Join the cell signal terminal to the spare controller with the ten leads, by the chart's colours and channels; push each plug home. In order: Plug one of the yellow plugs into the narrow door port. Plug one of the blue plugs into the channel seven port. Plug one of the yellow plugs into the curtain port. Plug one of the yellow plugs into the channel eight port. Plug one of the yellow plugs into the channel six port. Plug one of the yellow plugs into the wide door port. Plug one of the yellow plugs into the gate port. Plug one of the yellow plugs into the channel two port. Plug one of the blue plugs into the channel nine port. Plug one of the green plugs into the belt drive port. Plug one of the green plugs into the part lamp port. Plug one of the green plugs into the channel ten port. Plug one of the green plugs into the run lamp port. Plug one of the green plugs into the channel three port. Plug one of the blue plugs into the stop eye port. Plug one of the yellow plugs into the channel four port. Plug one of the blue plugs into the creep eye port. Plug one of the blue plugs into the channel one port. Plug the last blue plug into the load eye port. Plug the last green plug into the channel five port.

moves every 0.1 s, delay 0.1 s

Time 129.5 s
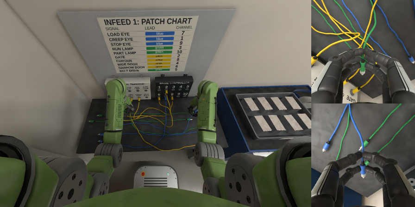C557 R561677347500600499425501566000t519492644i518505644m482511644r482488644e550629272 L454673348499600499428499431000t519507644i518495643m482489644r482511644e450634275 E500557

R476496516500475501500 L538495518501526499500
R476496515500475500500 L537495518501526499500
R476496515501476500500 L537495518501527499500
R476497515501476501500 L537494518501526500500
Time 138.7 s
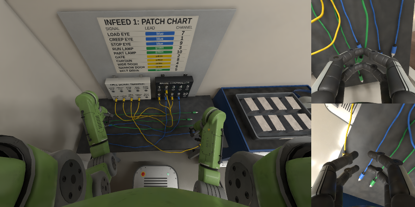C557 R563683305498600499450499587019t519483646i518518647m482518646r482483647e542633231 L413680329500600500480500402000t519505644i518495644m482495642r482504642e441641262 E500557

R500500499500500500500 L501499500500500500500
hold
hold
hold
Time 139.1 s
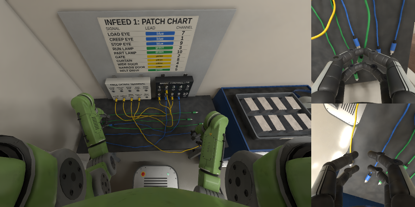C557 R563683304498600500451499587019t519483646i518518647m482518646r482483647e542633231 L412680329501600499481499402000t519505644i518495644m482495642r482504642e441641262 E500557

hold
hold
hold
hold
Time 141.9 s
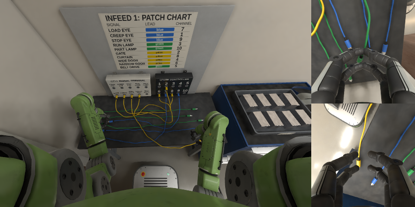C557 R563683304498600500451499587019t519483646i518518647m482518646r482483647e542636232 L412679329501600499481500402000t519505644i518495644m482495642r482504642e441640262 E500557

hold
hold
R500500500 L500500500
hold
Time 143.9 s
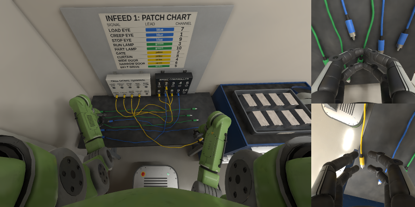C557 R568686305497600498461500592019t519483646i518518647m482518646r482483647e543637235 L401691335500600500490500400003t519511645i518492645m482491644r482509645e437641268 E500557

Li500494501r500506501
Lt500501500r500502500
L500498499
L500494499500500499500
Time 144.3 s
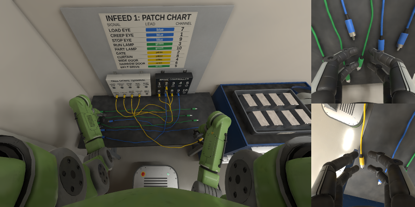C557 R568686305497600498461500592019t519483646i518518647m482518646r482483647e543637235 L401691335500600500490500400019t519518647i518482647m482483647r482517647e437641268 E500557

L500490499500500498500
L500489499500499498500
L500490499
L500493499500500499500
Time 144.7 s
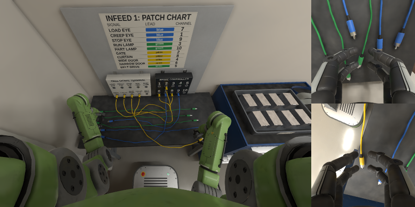C557 R568686305497600498461500592019t519483646i518518647m482518646r482483647e543637235 L401687335502600500491500400019t519517647i518482647m482483647r482517647e436640269 E500557

hold
hold
hold
hold
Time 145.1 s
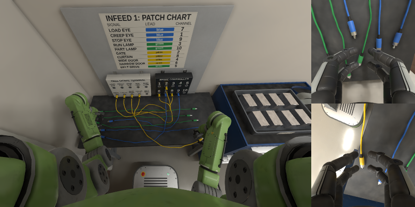C557 R568686305497600498461500592019t519483646i518518647m482518646r482483647e543637235 L401686335503600500491500400019t519517647i518482647m482483647r482517647e436640269 E500557

hold
R501500499 L501499499
hold
hold
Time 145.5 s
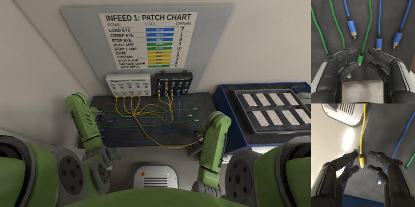C557 R568686305497600498461500592019t519483646i518518647m482518646r482483647e543637235 L401686335503600500491500400019t519517647i518482647m482483647r482517647e436640269 E500557

hold
hold
hold
hold
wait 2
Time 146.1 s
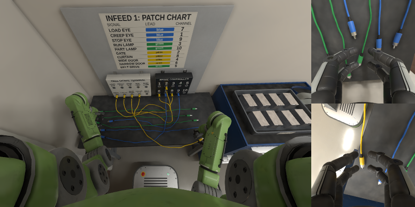C557 R568686305497600498461500592019t519483646i518518647m482518646r482483647e543637235 L401686335503600500491500400019t519517647i518482647m482483647r482517647e436640269 E500557

hold
hold
R500504498 L501501500500503500500
R499508498 L501503501500507500500
R499512497 L501506501500511500500
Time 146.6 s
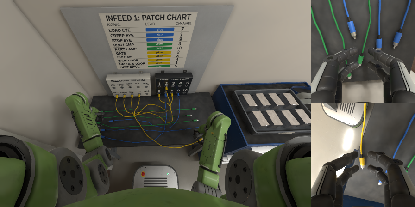C557 R568688304497600498461500592019t519483646i518518647m482518646r482483647e542637234 L401687335503600500486500401019t519517647i518482647m482483647r482517647e436640269 E500557

R499514497 L500508501500514500500
R499513497 L500511501500513500500
R500511499 L500513501500511500500
R500510499 L500514500
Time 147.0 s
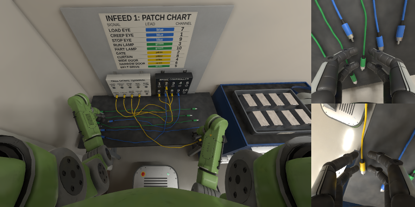C557 R567693304497600498461501592019t519483646i518518647m482518646r482483647e542639233 L401692336503600498469500405019t519517647i518482647m482483647r482517647e436640270 E500557

R500508499t500502500i500498500m500498500r500502500 L500514500t500498500i500502500m500502500r500498500
R500506498t500505498i500492497m500492497r500508497 L501510499t500495499i500507498m500507498r500493498
R501507498t500513495i500480492m500481492r500520492 L501507498t500488496i500516494m500516494r500484494
Rt500519491i500472486m500472486r500529486 Lt500482492i500526488m500526488r500474488
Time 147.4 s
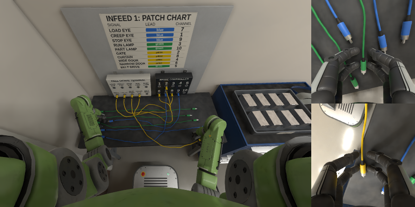C557 R568695305498600499461500592000t519491643i518506643m482512644r482488644e542639234 L401695337502600499467500405001t519509644i518492644m482488645r482513645e436640271 E500557

R500505500t500523487i500468479m500465479r500536478 Lt500476486i500533479m500535479r500465479
Rt500522487i500469479m500463477r500537477 Lt500476485i500533477m500538475r500461475
Li500532478
Rr500538477 Lr500462476
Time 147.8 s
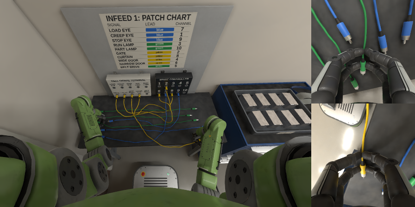C557 R568695305498600499461500592000t519492643i518505642m482511643r482488644e542639234 L401695337502600500467500405000t519508644i518494643m482489644r482511644e436640270 E500557

Rt500522487 Lm500538476
hold
hold
R500498500 L502495499499500500500
R500493501 L503484499500501501500
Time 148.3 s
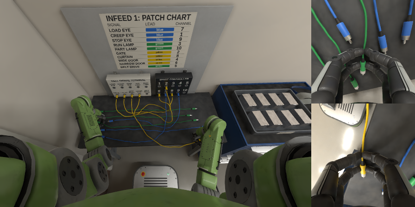C557 R568694304498600499461500592000t519492643i518505643m482511644r482489644e542639233 L402694336502600499467500406000t519508644i518494643m482489645r482511644e436640270 E500557

R505491506500503501500m500463477r500538476 L511473504501503502500m500538475
R511493511500506501500i500469479m500463476r500538475 L521470507500506501500r500462475
R515496514500509501500 L535474512500510501500
R516498516500509500500t500523487 L545479516500513500500
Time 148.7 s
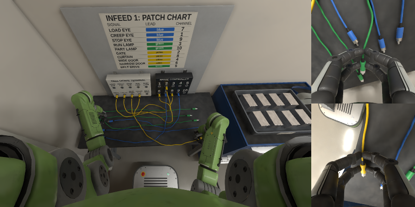C557 R571692308497600499468500595000t519492643i518505643m482511644r482489645e544639238 L410684339500600500459500409000t519508644i518495643m482488645r482511645e439639270 E500557

R516500517500509500500 L550483518500515500500
R514501516500509500500t500523486i500469478m500462475 L550484519500516500500
R509505510 L549485519500516499500
R504508504501503499500i500469478m500462476 L549485520500517499500
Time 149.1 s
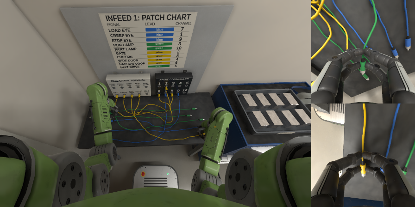C557 R576694314496600498479501598000t519492644i518505643m482511644r482489645e547640245 L433676348499600500438500422000t519508644i518495643m482488645r482511644e443637274 E500557

R501506500t500516491i500477486m500471484r500530483 L549487520500520499500
Rt500502499i500496498m500490496r500511496 L550489520500522499500
R500501499t500492502i500511503m500504501r500496501 L550491521500523499500
R500500499t500490503i500513504m500506502r500494502 L550493523500524499500
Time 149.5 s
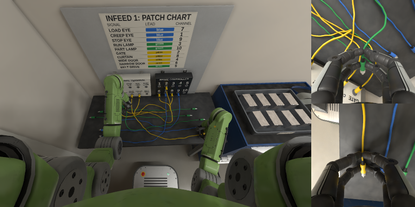C557 R577695315497600500480500598001t519490644i518507644m482513645r482487645e547640246 L451673356499600500419499442000t519508644i518495643m482488645r482511644e449633283 E500557

R500492499t500490503i500514504m500506502r500493502 L550494524500524499500
R500483499t500496501i500506501m500506501 L549494523501525500500
R500478499i500501500m500502500r500498500 L549493522501525499500
R500479498 L546494521501524499500
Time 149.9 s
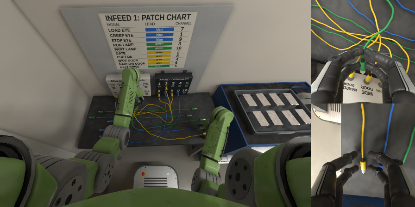C557 R577689314497600500480500598021t519482647i518518647m482519647r482481647e546639245 L472671365499600499403499474000t519508644i518495643m482488645r482511644e457627292 E500557

R499487499t500501500m500499500r500501500 L535502518501519499500
Rr500501500 L522511514501514499500
R499499499m500499500 L510517509501508499500
L502517505501504499500
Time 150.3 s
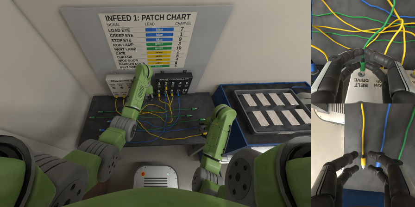C557 R577686315497600500480500598019t519483647i518518647m482518647r482482647e546638246 L483674372499600499400499496000t519508644i518495643m482488645r482511644e462623299 E500557

L498511502
hold
hold
hold
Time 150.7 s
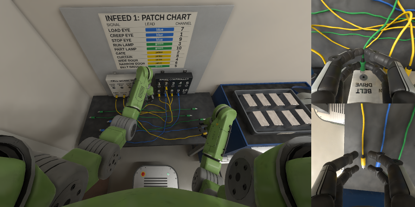C557 R577686314497600500480500598019t519483647i518518647m482518647r482482647e547638246 L483677373500600500400500497000t519508644i518495643m482488645r482511644e462624299 E500557

hold
hold
L498500499
hold
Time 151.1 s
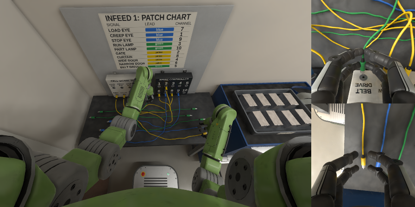C557 R577686314497600499480500598019t519483647i518518647m482518647r482482647e547638246 L483677373500600500400500497000t519508644i518495643m482488645r482511644e462624299 E500557

L498499499
hold
hold
hold
L499498500500501500500
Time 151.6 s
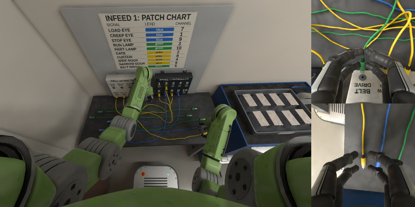C557 R577686314497600499480500598019t519483647i518518647m482518647r482482647e547638246 L483677373500600500400500497000t519508644i518495643m482488645r482511644e462624299 E500557

L498497501500502500500
L498498503
L499499504
L499499504
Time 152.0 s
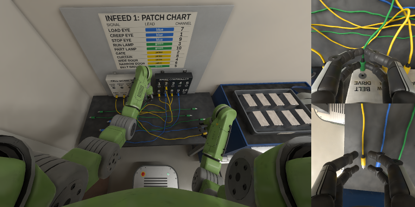C557 R577686314497600499480500598019t519483647i518518647m482518647r482482647e547638246 L482677374500600500400500499000t519508644i518495643m482488645r482511644e462623300 E500557

L499499504
L499500504
L499499506
L499498508
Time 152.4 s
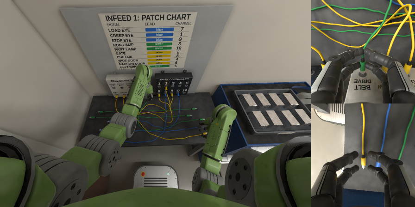C557 R577686315497600500480500598019t519483647i518518647m482518647r482482647e547638246 L482677376500600499400500499000t519508644i518495643m482488645r482511644e462621303 E500557

L499498509
L498499510
L498498512
hold
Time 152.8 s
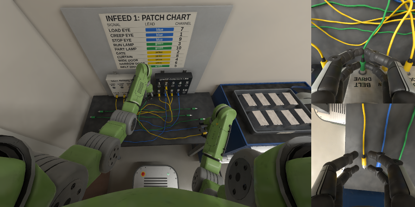C557 R577686315497600500480500598019t519483647i518518647m482518647r482482647e547638247 L482677379500600498400500498000t519508644i518495643m482488645r482511644e463619306 E500557

hold
L499499503
L499499499
L499499499
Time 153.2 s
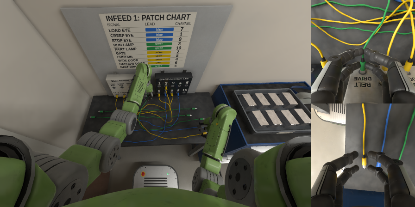C557 R577686315497600500480500598019t519483647i518518647m482518647r482482647e547638247 L482677378500600499400500499000t519508644i518495643m482488645r482511644e462620304 E500557

L499499499
hold
hold
Lt500479488i500528482m500535478r500465479
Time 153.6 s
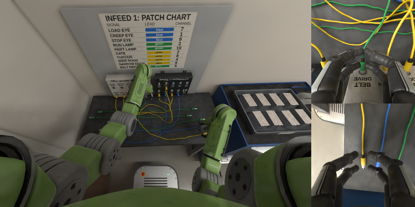C557 R577686315497600500480500598019t519483647i518518647m482518647r482482647e547638246 L482677377500600500400500499000t519508644i518494643m482488645r482511645e462621303 E500557

Lt500490495i500514493m500521490r500480490
Lt500504502i500495502m500502500r500499500
Lt500509503i500488504m500494502r500506502
Lt500511503i500487504r500507502
Lm500494501r500507502
Lt500502500i500497500m500497500r500503500
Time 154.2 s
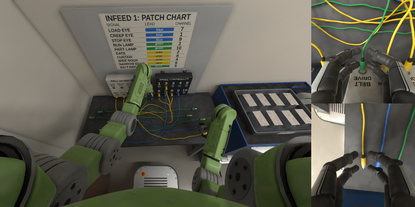C557 R577686314497600499480500598019t519483647i518518647m482518647r482482647e547638246 L482677377500600500400500499020t519518647i518482647m482483647r482518647e462621303 E500557

Lm500499500
R499499500 L500494496500499500500m500501500r500499500
R497499503 L500486491500498500500r500499500
R495499506500501500500 L492483486500493500500
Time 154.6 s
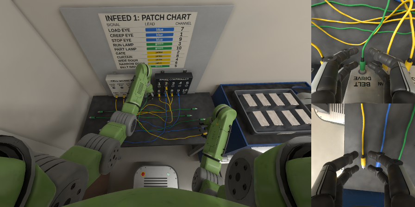C557 R577686315497600499480500598019t519483647i518518647m482518647r482482647e547638246 L482675377500600500400500498020t519518647i518482646m482482647r482518647e462621302 E500557

R493499508 L479486482500486500500
R491499511500502500500 L465492481500479500500
R489500513500502500500 L456498482500475500500
R488500516500502500500 L452502483499474500500
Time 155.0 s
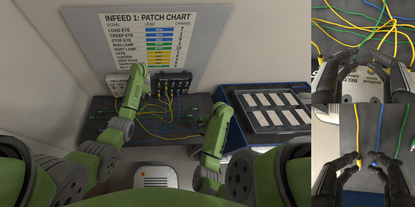C557 R574686319497600499482500598019t519483647i518518647m482518647r482482647e548639250 L472670370500600501403500476020t519518647i518482646m482482647r482518647e456626295 E500557

R487499518500502500500 L451504483499473500500
R486499519501503500500 L451504483499473501500
R486499519501503500500 L451504482499473501500
R486499519500503500500 L452504483499474500500
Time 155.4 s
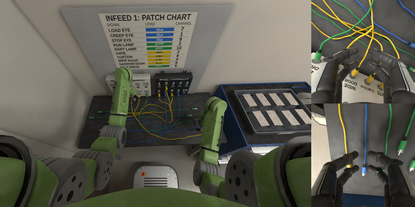C557 R568686328497600499486500599019t519483647i518518647m482518647r482482647e549639255 L450672363500600500422500437020t519518647i518482646m482482647r482518647e449631288 E500557

R486499520500503501500 L452504483500474500500
R486499520501503501500 L452504483500474501500
R486499520501503500500 L451505483499474501500
R486499519501503500500 L450507483499474500500
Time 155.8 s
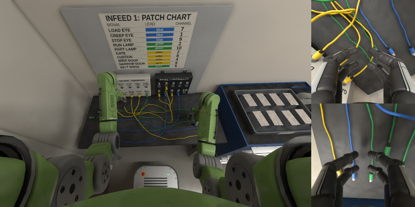C557 R562686337497600499491501600019t519483647i518518647m482518647r482482647e550638263 L430674356500600500451500413020t519518647i518482646m482482647r482518647e442634283 E500557

R486500519 L449509485500476500500
R487499518501502500500 L448512486500478500500
R489499516500503500500 L448515488499480499500
R490499513 L450516489499482499500
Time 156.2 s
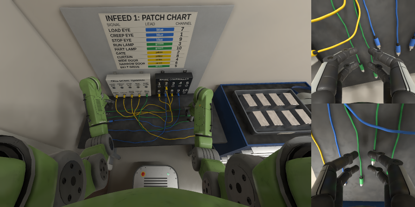C557 R557686344497600499494500600019t519483647i518518647m482518647r482482647e550637270 L411678351502600500479500402020t519518647i518482646m482482647r482518647e434635281 E500557

R492499511 L453516490500483500500
R494500508501501500500 L461514492501486500500
R496499506 L471510494501490500500
R498499503 L483505495500494500500
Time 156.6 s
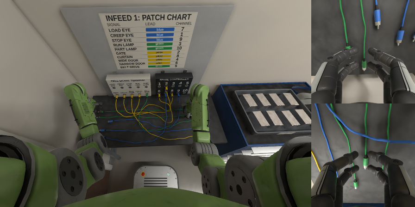C557 R554686349497600499496500600019t519483647i518518647m482518647r482482647e549636273 L393685348504600500501500400020t519518647i518482646m482482647r482518647e428634282 E500557

L493501497
hold
R501500499
hold
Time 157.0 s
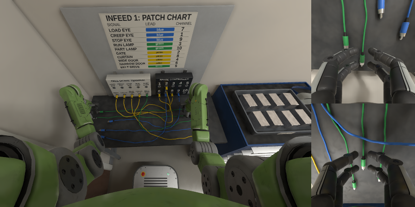C557 R554686349497600500496500600019t519483647i518518647m482518647r482482647e549636274 L389686348504600500505499400020t519518647i518482646m482482647r482518647e426634282 E500557

hold
hold
L502499499
hold
hold
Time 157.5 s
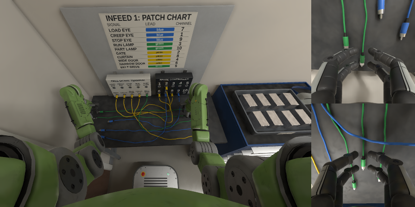C557 R554686349497600500496500600019t519483647i518518647m482518647r482482647e549636274 L390686348503600500505499400020t519518647i518482646m482482647r482518647e427634282 E500557

hold
R501506499500502501500 L501505499
R501512500500503501500 L501512500
R501516500500503500500 L501516500
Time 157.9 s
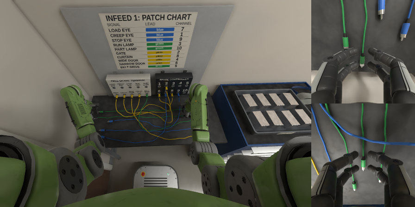C557 R554689350496600500498500600019t519483647i518518647m482518647r482482647e549637274 L390689348504600499505499400020t519518647i518482646m482482647r482518647e427634282 E500557

R501516499 L501515500
R500514499 L502514499
R500511499t500502500i500498500m500498500r500502500 L501511499501501501500t500497500i500502500m500502500r500498500
R501507499t500505499i500493498m500494498r500507498 L501507499t500494498i500508497m500509497r500492497
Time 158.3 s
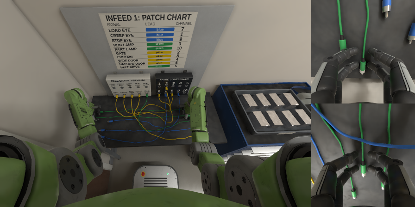C557 R554694350497600500500500600018t519483647i518517647m482517646r482483647e549638273 L390694348503600500504500400019t519517647i518483646m482483646r482517647e427635282 E500557

R501506498t500511496i500484494m500485494r500516494 L501506497t500487494i500519492m500519492r500481492
Rt500517492i500475488m500475489r500526488 L501505498t500481491i500528486m500529486r500472486
Rt500523487i500468480m500466480r500534480 Lt500477487i500532480m500536478r500464478
R500504499t500524486i500468478m500462476r500538476 Lt500478487i500530480m500537476r500462476
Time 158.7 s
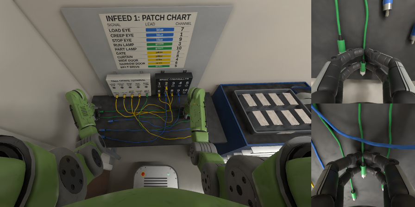C557 R554695351497600500500500600000t519492644i518506643m482511644r482488644e549638274 L390695349502600500504500400000t519508643i518495642m482489644r482512644e427635282 E500557

Lm500537476
hold
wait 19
R500496499500500500500 L501493499
R500487499500499499500 L502483499500500501500
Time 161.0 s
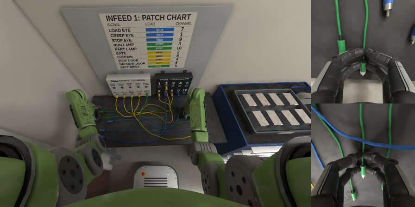C557 R554695350498600500500500600000t519493644i518505643m482511644r482488644e549638274 L390695349502600500504500400000t519507643i518495642m482489644r482512644e427635282 E500557

R500477502500495499500m500463476r500538475 L508471501500503502500t500478487i500530480
R500472503500490499500 L517465502500506502500
R500474506500484499500 L528463505500510501500
R501481508500479499500 L538465508499514500500i500530479m500538475r500462475
